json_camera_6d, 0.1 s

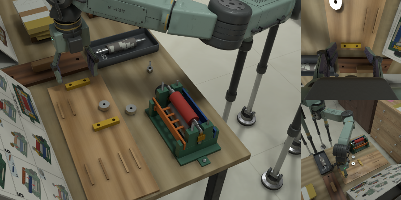R -195 -73 1009, -2 70 72, -90 30 -32, 78. Camera 1514, 2 -70 -72
{"arm": {"position": [-0.195, -0.073, 1.009], "rotation": [0.445, 0.649, -0.617, -0.895, 0.305, -0.325], "gripper": 0.078}}

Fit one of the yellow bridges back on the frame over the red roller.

{"arm": {"position": [-0.196, -0.064, 1.019], "rotation": [0.445, 0.649, -0.617, -0.895, 0.305, -0.324], "gripper": 0.078}}
